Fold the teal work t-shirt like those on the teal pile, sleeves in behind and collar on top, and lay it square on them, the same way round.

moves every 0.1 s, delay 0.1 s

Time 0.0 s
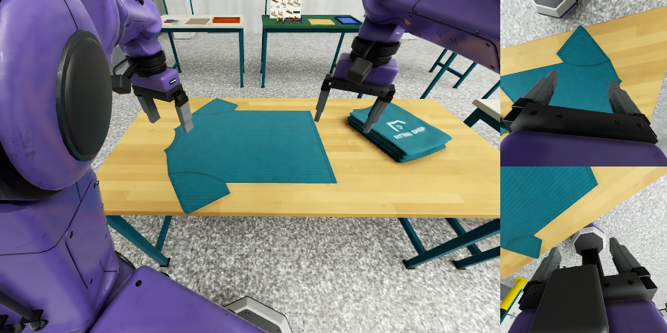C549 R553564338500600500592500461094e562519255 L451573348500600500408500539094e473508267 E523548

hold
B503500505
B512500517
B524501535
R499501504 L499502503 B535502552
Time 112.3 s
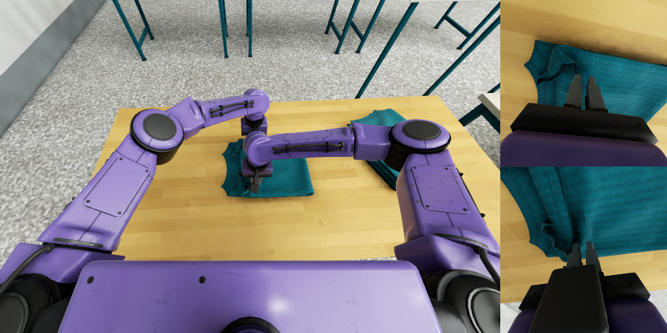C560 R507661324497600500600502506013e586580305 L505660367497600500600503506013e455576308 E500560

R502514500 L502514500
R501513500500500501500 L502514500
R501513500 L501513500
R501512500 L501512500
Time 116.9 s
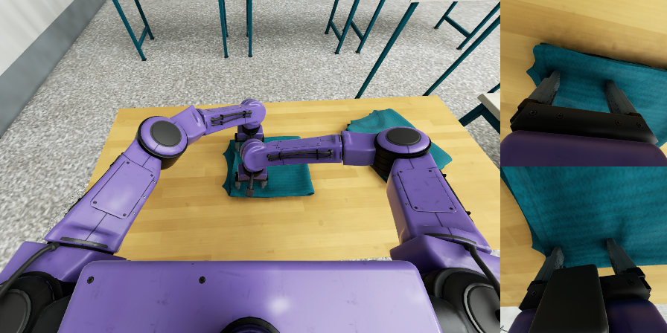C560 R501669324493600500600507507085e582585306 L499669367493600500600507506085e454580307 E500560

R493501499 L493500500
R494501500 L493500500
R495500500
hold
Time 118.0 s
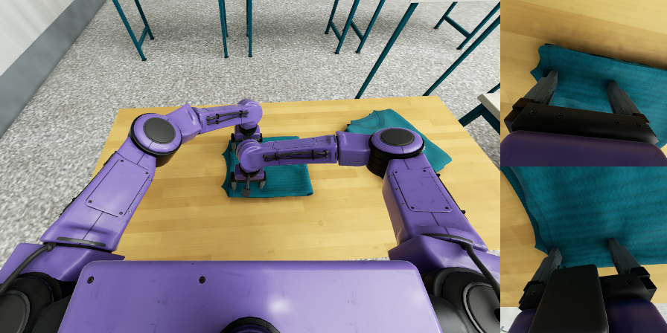C560 R499669324494600499600506507093e579586306 L497669366493600500600507506093e452578308 E500560

R500489500500500501497 L499488500500500500497
R501485500500500501496 L500484500500500500496
R501482500500501501490e506492500 L501481501500500500491
R503478500e507489500 L503478502500500501500
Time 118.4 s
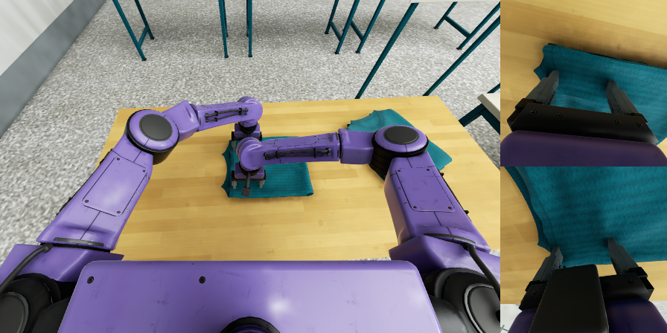C560 R499666323493600500600507507089e580584307 L497666366493600500600507506089e451576308 E500560

R505476500500500501490e510489499 L505476503499500501489
R506476500e510487499 L507476504499500502500
R507479500e511490498 L507479504
R504485500 L505485503500500501500
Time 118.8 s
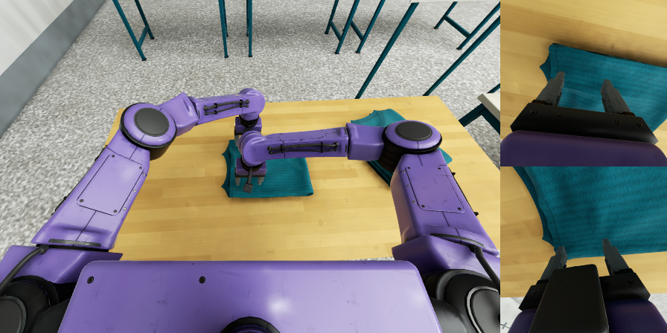C560 R500659324492600500599508506069e583580306 L498658367492600499600508506070e451572308 E500560

hold
hold
hold
R500500500
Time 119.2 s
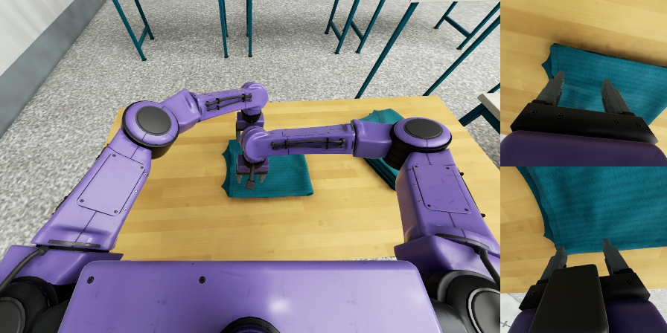C560 R501655324492600500599508506069e585579306 L499654368491600499599509506070e453571308 E500560

hold
B500500497
B500500488
B500500474
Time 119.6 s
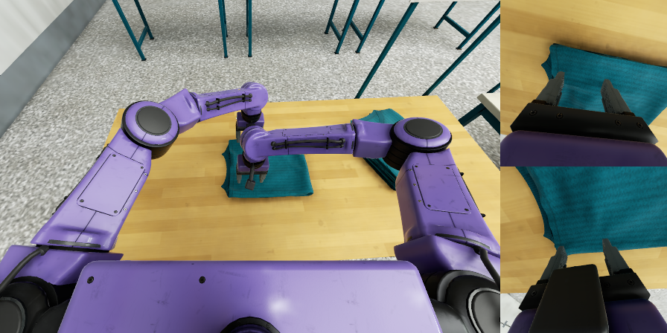C560 R501655324492600500599508506069e585579306 L499654368491600499599509506070e453571308 E500560

R501500500 L502500500 B500500459
R502500500500501501500 B500500446
L503500499 B500500436
L502500499 B500500428
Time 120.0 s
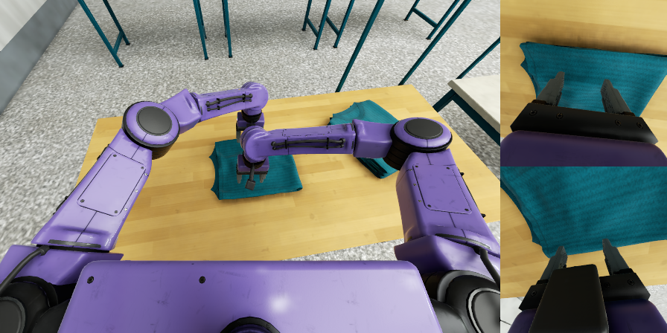C560 R502655324492600500599508506069e583579308 L499655368492600499599508506070e451571307 E500560

R501500499 B500500422
B500500418
B500500418
B500500420
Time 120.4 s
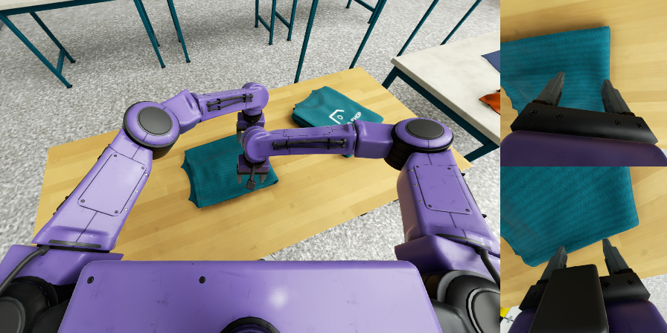C560 R502655323491600500599509506069e583579308 L500655368491600499599509506070e451571306 E500560

B500500425
B500500432
R499499500 B500500442
B500500453
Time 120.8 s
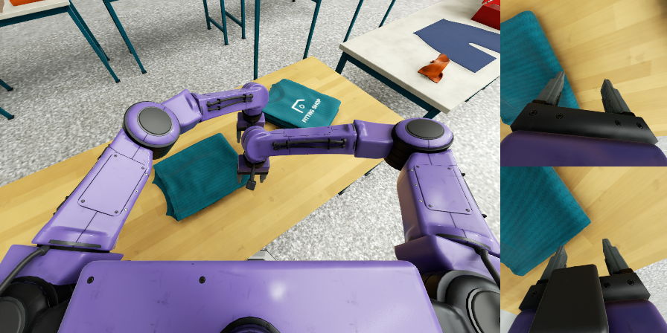C560 R502655323491600500599509506069e583579308 L499655368491600499599509506070e451571307 E500560

B500500466
L498500500 B500500480
R498500500
L497499500
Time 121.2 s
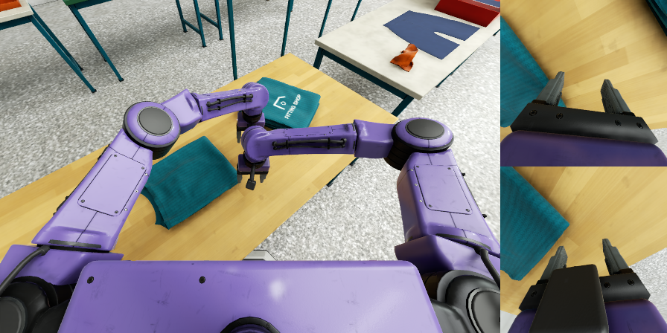C560 R501655324491600500599509506069e585579306 L499655368491600499599509506070e453571308 E500560

hold
hold
R500500500500499500500
L501500500
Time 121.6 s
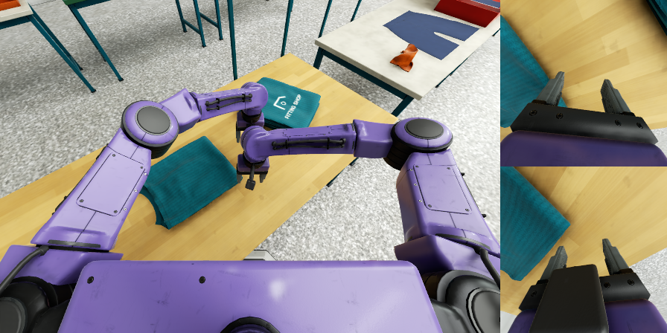C560 R501655324491600500599509506069e585579306 L499654368491600499599509506070e453571308 E500560

hold
hold
R498500501500498500500 L493500501500497500500
R496501503500495500497 L486501503500495500497
R494501504500492501500 L477501505500492501500
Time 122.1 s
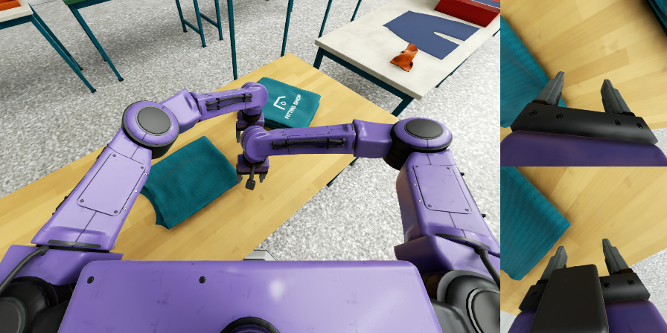C560 R501655324491600499599509507069e585579306 L499654368491600499599509506070e453571308 E500560

R492502505500490501500 L472502506500490501500
R491502506500489501500 L468502507500488501500
R490502507500487501495 L466502507500487501495
R489502507500486501500 L464503507500487501500
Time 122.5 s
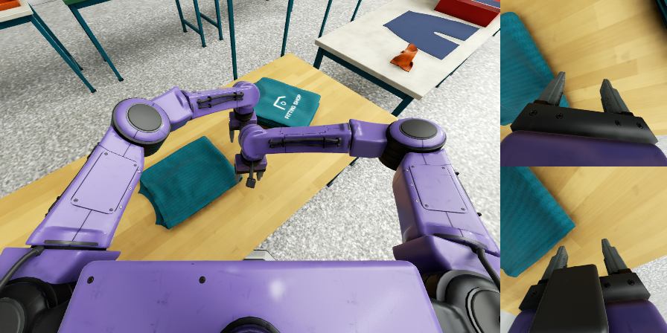C560 R499655325491600498598510517066e583580306 L491655370491600498598509517067e448570309 E500560

R489503507500486501497e491509501 L462503508499486501497
R488503507500486501500 L460503508499486501500
R488503508499486501497 L459503509499485501497
R488503509499485502500 L459503509500485502500
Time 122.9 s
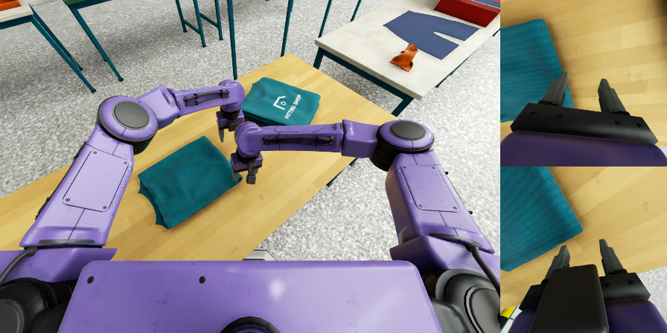C560 R495656328490599497594511532058e579582307 L479656372490599496594511532059e442569309 E500560

R489503508499485501500 L460503509500485502500
R490502508500486501500 L461503508499486502500
R489502507500486501496 L463503507499486501496
R490502506500487501500e489508500 L465503507499487501500
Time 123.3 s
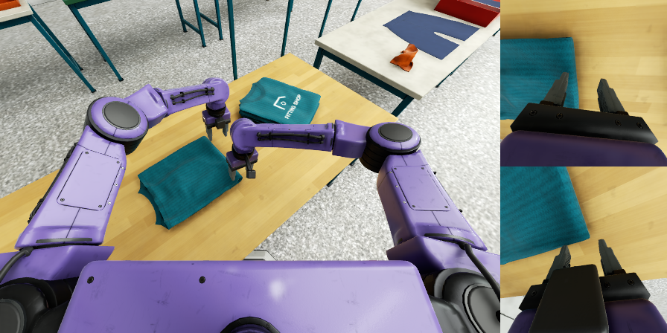C560 R492657330490599494587512547055e575584308 L465657375489599494587512547056e437570309 E500560

R490502506500488501500 L468502506500488501500
R492502505500490501500 L472502506500490501500
R493501505500492501500 L477501505500492501500
R496501503500495501500 L485501503500494500500
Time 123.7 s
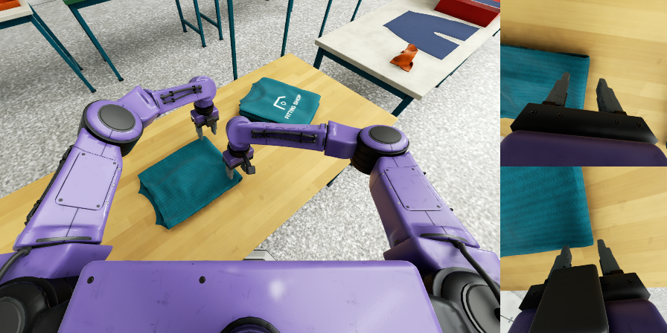C560 R489658332489599492580513559051e571586308 L454658377489599492580513559052e434571309 E500560

L492501501500497500500
R500500500500499500500 L497500500
hold
hold
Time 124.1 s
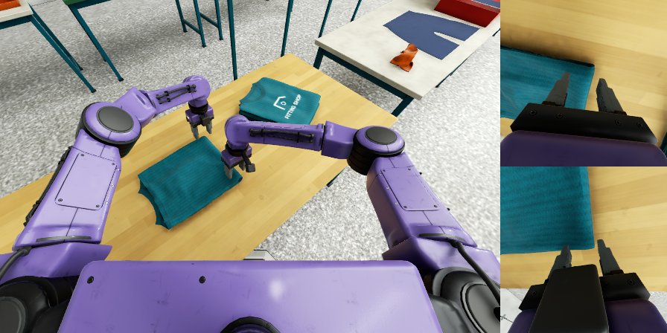C560 R488658333489599491577514563051e570587308 L450658378490599491577513563052e432572309 E500560

hold
R500506500500500500497 L500506500500500500497
R500512500 L501512500
R500520500 L501520500
R500523501e496514497 L501523501
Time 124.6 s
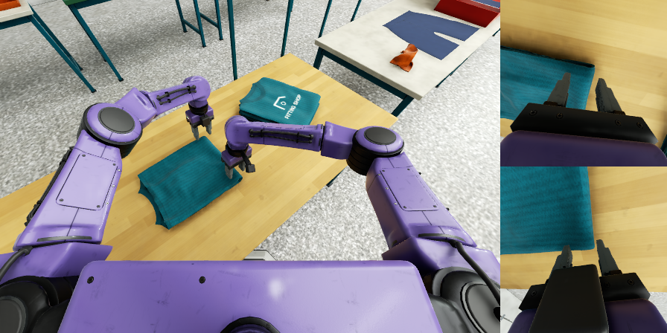C560 R488660333489599491577514563048e569587308 L450660378490599491577514563049e433573309 E500560

R500523500e498515496 L500523501
R500521500 L500520500
R501515500 L500515500
R501511500 L501512500
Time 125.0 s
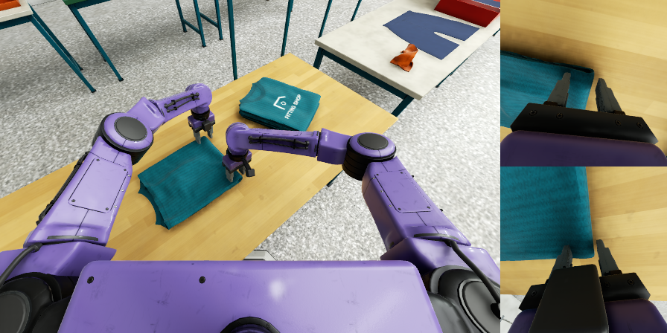C560 R487667333489599491577514563048e568591307 L450667378490599491577514563049e436579309 E500560

R500508500 L500509500
R500508500 L500508500
L500505500
hold
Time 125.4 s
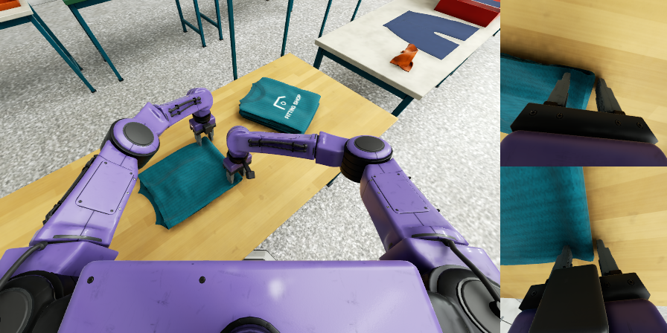C560 R487670334489599491577514563048e567593306 L451670378490599491577514563049e437583308 E500560

hold
hold
R499501499500500500494 L499501499500500500494
R498501498499500501489 L498501498499500501489
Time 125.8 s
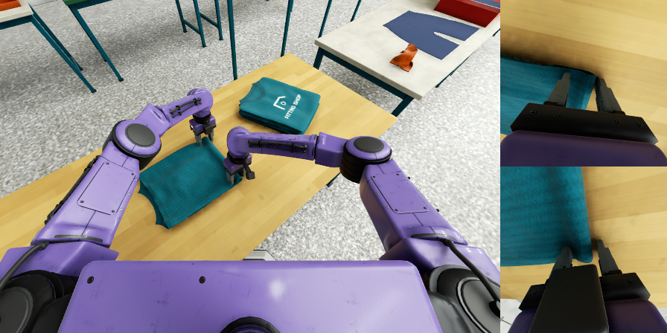C560 R488671334489599491577514563048e567593306 L451671379489599491577514563049e438583308 E500560

R497501498 L497501498
R497501498499500501495 L497501498499500501495
R497500498 L497501498
R497500498499500501495 L497501498499500501494
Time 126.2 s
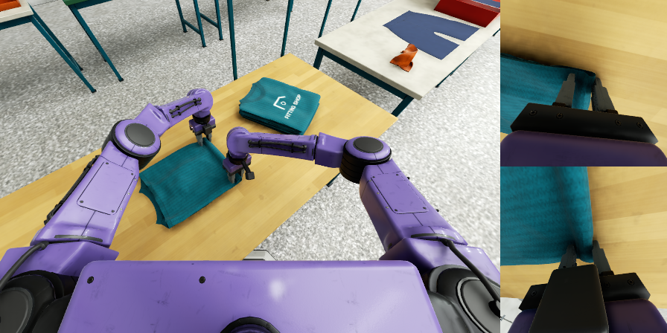C560 R487671333488599490577515563033e567593306 L450671378488599490576515563033e438583309 E500560

R497500497 L497501498
R497501498499500501495 L497501498499500501495
R497501498 L496501498
R497501498499500501494 L496501497499500501494
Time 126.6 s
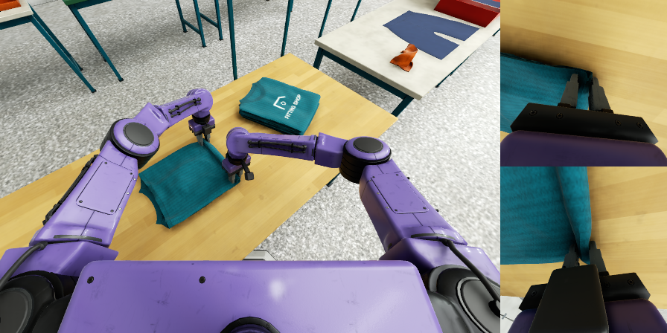C560 R486671332487599490576517562023e567594306 L449671377487599490576516563023e437583309 E500560

R496500497 L495501497
R496500497499500501494 L496501497499500501494
R496500497 L496501498
R496501498499500501495 L496501497499500501496
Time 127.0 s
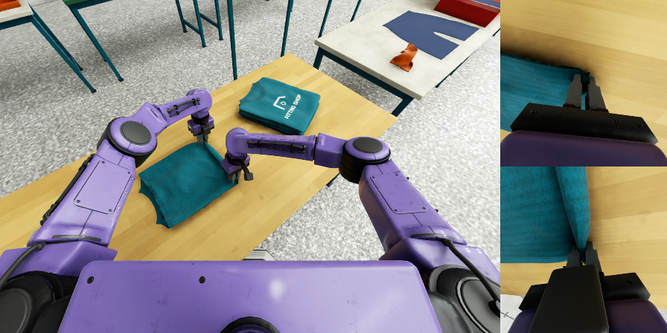C560 R485670331486598489576518562013e567594306 L448670377487598489576517562013e436582309 E500560

R497501498 L496501497
R497501498 L496502497499500501500
hold
hold
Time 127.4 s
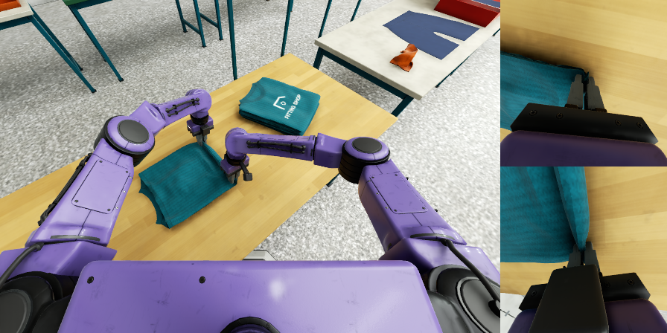C560 R484670331485598488576519562010e566594306 L447670376486598488576518562010e435581309 E500560

hold
R499501500500500500495 L499502500500500500495
R499501500500500500495 L499502500500500500495
L499502500500500500495
hold
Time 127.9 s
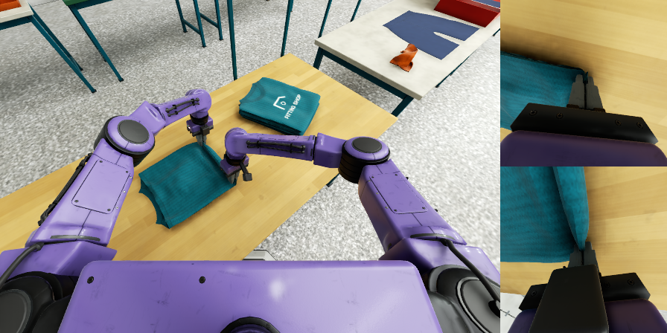C560 R484670331485598488576519562008e566594307 L447670376486598488576519562007e435581309 E500560

R500503500
L499502500
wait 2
R500502500
R500498500500500499500 L499498500e494498499
R500493500501500498500 L499493500501500499500
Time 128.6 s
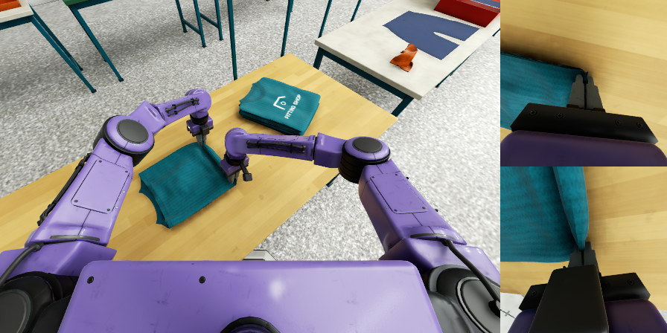C560 R484670331485598488576519562008e567594307 L447670376486598488576519562007e435581309 E500560

R500488501502500497500 L499487501502500497500
R500483501503500496500e497489503 L500482501504500496500
R500480501504499496500e498487503 L500479500504500496500
R501479500504500496500e498487503 L501478500504500496500
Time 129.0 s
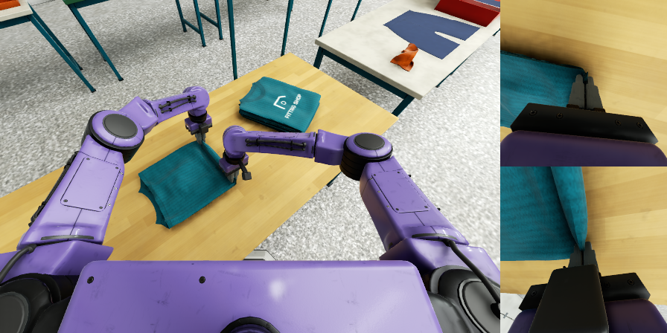C560 R484666330488599490577516562007e567591307 L447666375488599490576516563007e431576308 E500560

R501481500503500496500e498487503 L500480500503500496500
R501483500502500496500 L501484501502500496500
L501490500
L500495500
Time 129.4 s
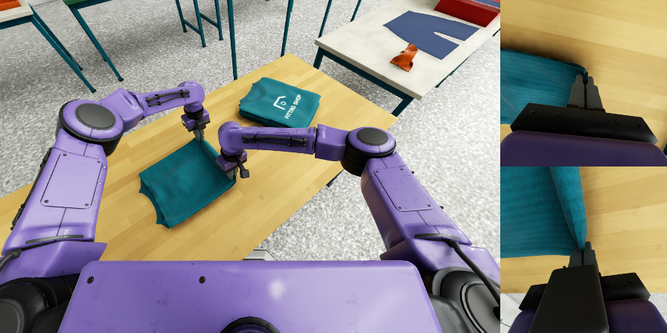C560 R484660331492599494577510563007e566587308 L447660376492600494577510563007e425569308 E500560

hold
hold
R500499500
hold
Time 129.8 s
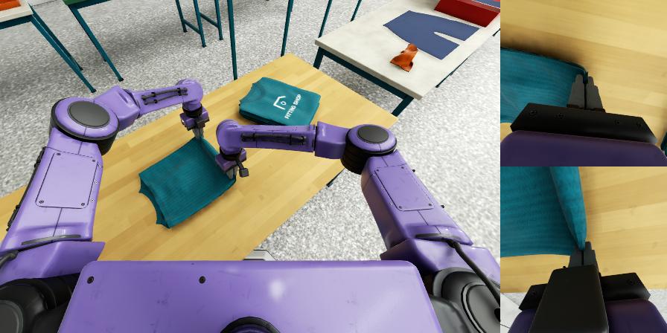C560 R484659331493600494577509563007e565586308 L447659376494600494577509563007e424568307 E500560

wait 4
R500499500501500500500 L500499500
R500495499501500499500 L500494499501500500500
R499489499502500498500 L499489499502500499500
R499484498502500498500 L498483499502500498500
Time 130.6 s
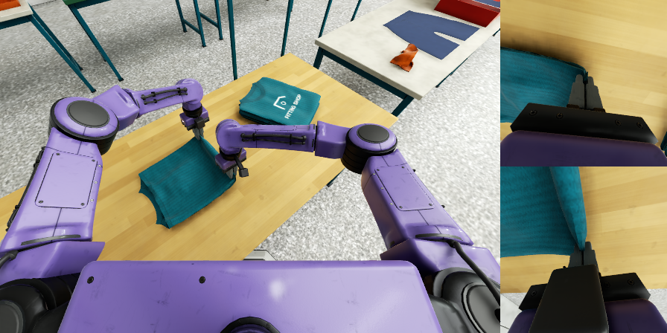C560 R484658330494600495577508563007e565585308 L447658375494600495577508563007e424568307 E500560

R498480498502500498500 L497481498502500497500
R498479498502500497500e496486502 L497478498502500497500
R498477498502500497500e495486502 L498477498502500497500
R497475498503500496500e496485501 L498475498503500497500
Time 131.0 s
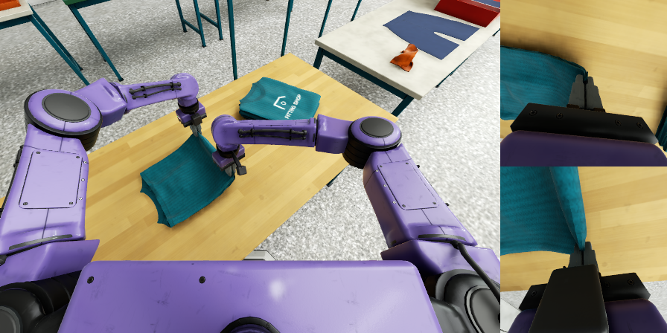C560 R483652330496600497577505563007e565581309 L446652375497600497577504563007e420563306 E500560

R498473498503500496500e495483501 L498473498503500496500e482484491
R498472497503500496500 L498471497503500496500e481484490
R498471498503500496500 L497470497503500496500
R497469497503500496500 L497469498503500496500
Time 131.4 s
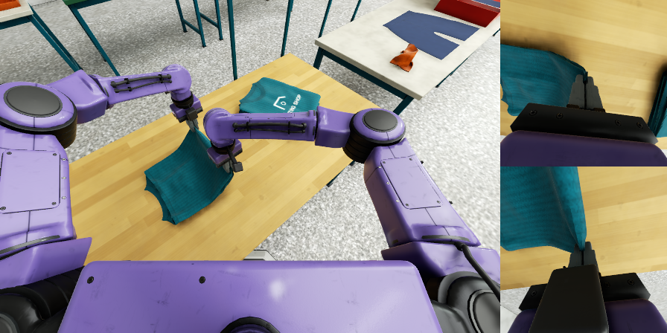C560 R483643329500600500577499563007e563576310 L446643374501600501578499563007e415558303 E500560

R498468498504500495500 L498468498503500496500
R498466498504500495500e491477499 L498466498503500495500
R499465499504500495500 L498464498504500495500
R498463498504500495500 L498462499504500495500
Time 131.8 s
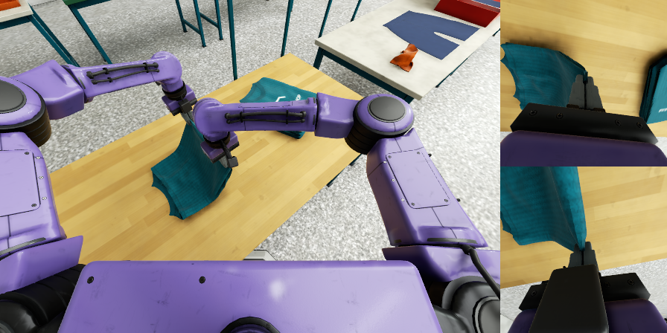C560 R482633329505600505577493563007e561568309 L445633374505600504577493563007e409552299 E500560

R498461498504500495500 L499461499504500495500
R498460498504500494500e490470494 L499460499504500495500
R499459499504501494500e490471493 L499460498504499495500
R499460499504500494500e489474493 L499460498504500495500
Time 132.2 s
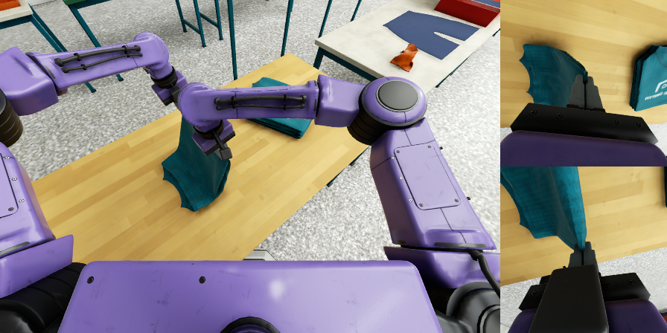C560 R481620328511599509576486563007e558559308 L444620373511599509577486562007e405546295 E500560

R499461499504500495500 L499461498504500495500
R500464499504500495500 L499463499504500495500
R500466499504500496500 L500466500503500495500
R501469500504500496500e493480492 L500469500503500496500
